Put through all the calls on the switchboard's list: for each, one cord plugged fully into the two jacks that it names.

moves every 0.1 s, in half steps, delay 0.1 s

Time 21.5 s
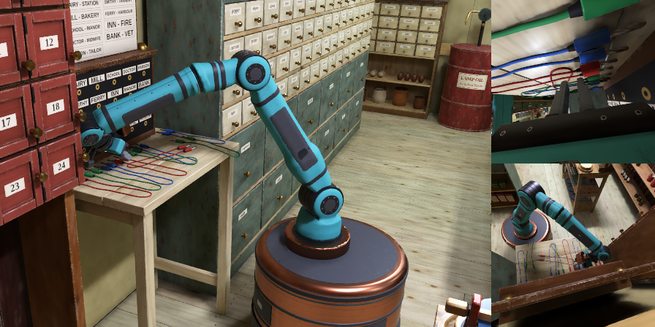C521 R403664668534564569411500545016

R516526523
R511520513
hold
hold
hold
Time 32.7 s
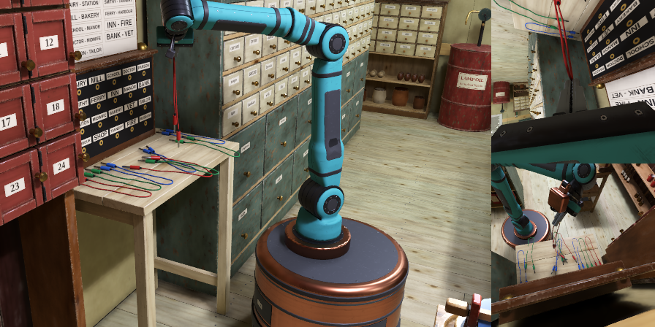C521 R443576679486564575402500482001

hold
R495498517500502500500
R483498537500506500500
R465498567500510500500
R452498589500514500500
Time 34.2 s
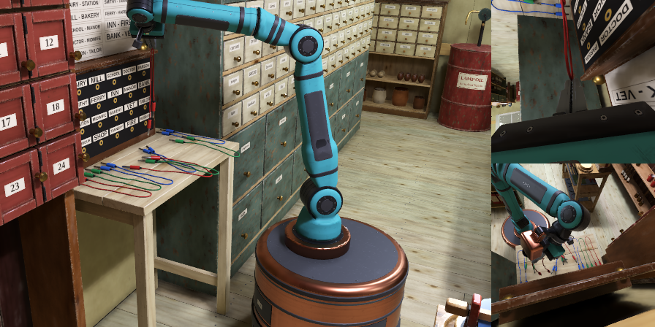C521 R418577721503564576400500504001

R502568508
R512580497
R530580489
R549576480
R575574469
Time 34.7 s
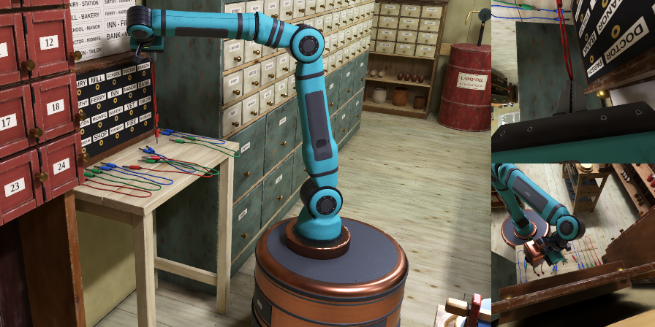C521 R420590721504564577400500504001

R594576460
R608580453
R614582449498500500500
R616584449
R618586449
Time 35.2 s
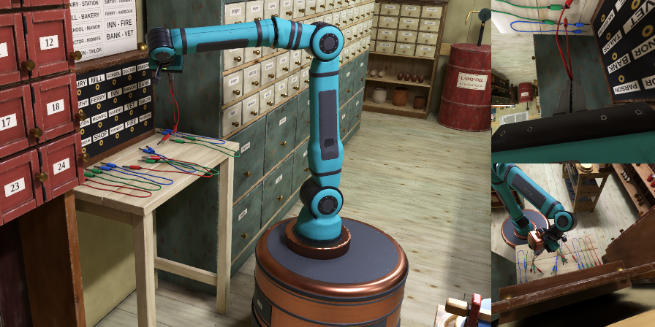C521 R440607712503564577400500504001

R616590449
R614594452
R610598452
R606604454
R600610458
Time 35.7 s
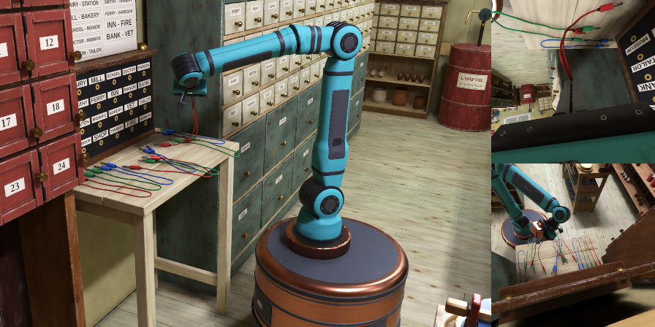C521 R459623703503564577400500504001

R593616460
R587622463
R583624463
R583626465
R581624465
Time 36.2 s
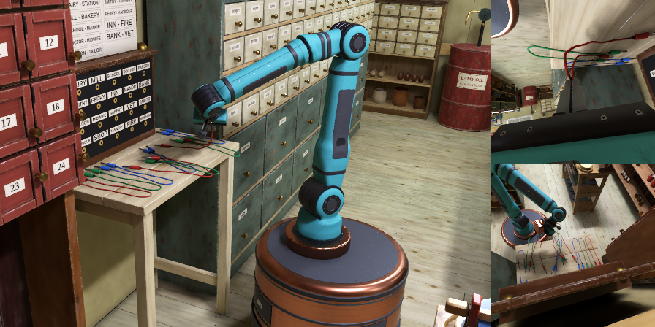C521 R476646695503564577400500504001

R573612469
R563596474498500500510
R545568482
R530540489498500500515
R516504495
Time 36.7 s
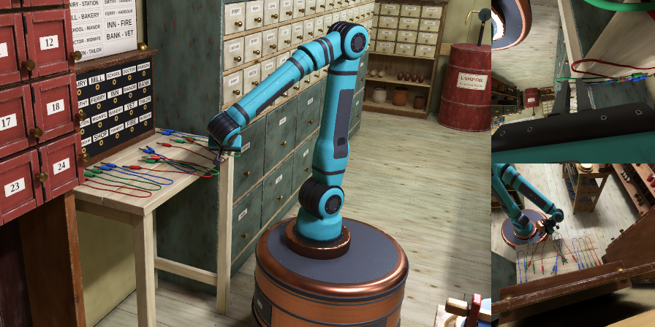C521 R488666690503564577400500504022

R508476498
R504454500
R504444500
R502452500
R502466500
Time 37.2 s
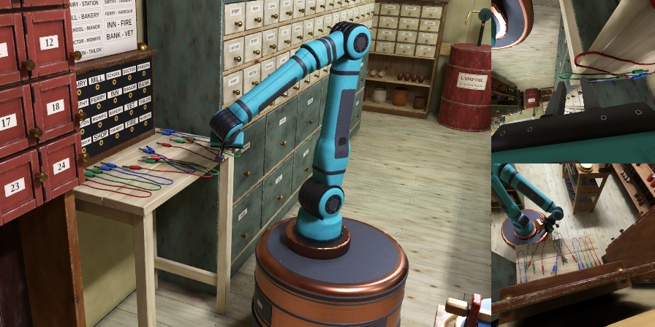C521 R490660689503564576400500504026

hold
hold
hold
hold
R488494498500486500500
R470490497500468500500
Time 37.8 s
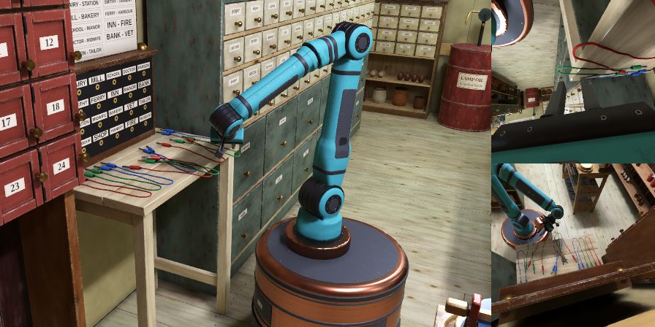C521 R489658689503564576400500504026

R446484494500446500500
R428482491500428500497
R419480487500418500500
R413478484500412502500
R413478483499410502500
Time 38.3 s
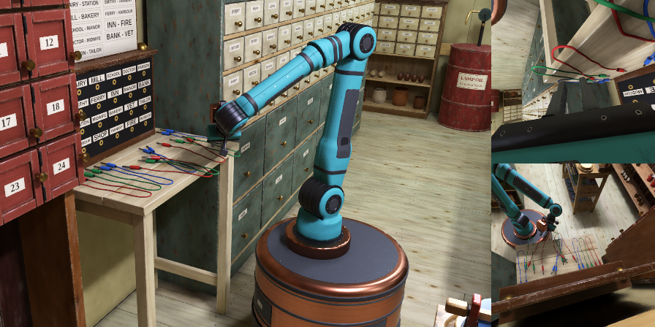C521 R476655688471565570408501461023

R413478480499408502500
R412484480501408503500
R411490479500408503500
R409500480500408503500
R408510480498408501500
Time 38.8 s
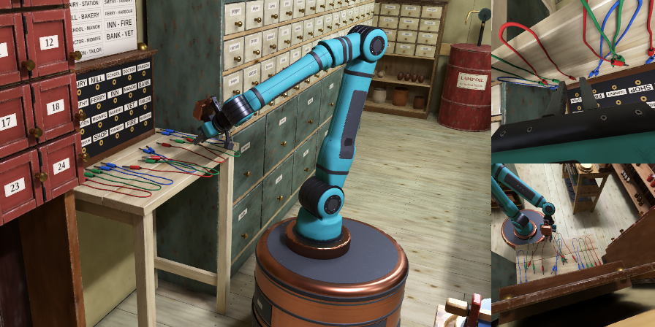C521 R461653684439565545441501419023

R414516481498416501500
R423520484499422503500
R433518485499434503503
R448512490499448504500
R461508494498460502500
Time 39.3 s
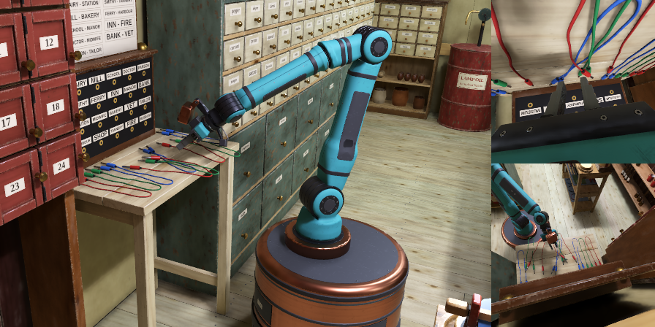C521 R444657681425565506493500400026

R470506496498470502500
R474506497498474502500
R476504496500476502500
R476506495500476502500
R478506496500478502500
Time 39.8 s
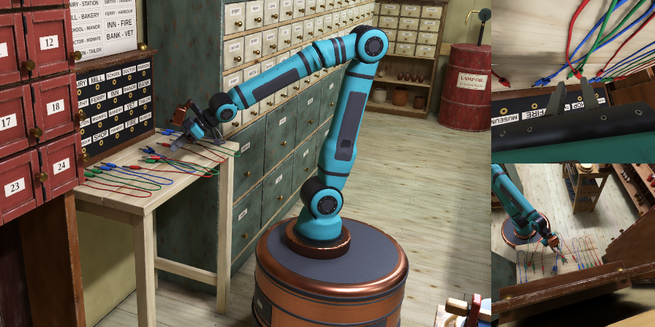C521 R439659680424565492510500400026

R478506496500478500500
R478506497500478500500
R479504494500478500500
R482504496500482502500
R489500495500488502500
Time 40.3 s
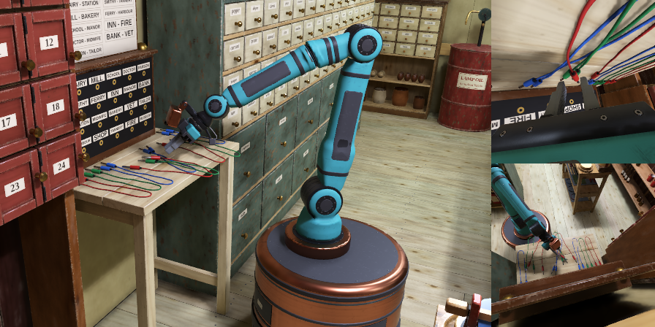C521 R434661679426565481524500403026

hold
hold
hold
hold
R487502496
R473508492500498500497
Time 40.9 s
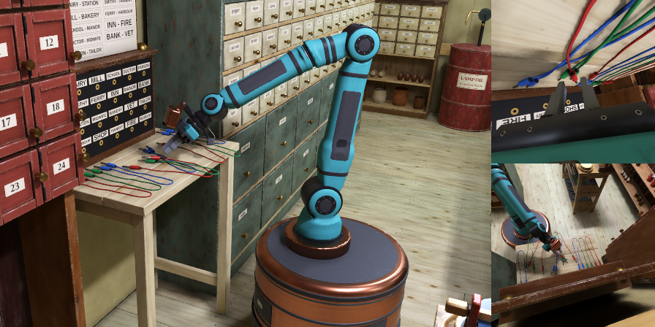C521 R433661679427564478528500404026

R460514488
R456518487
R462518487
R472516489
R481512492
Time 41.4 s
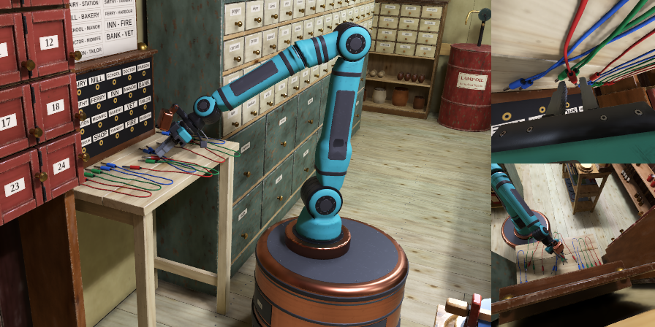C521 R426664677427565478529500404023

R489506497
hold
hold
R502498501
R502498501500500500477
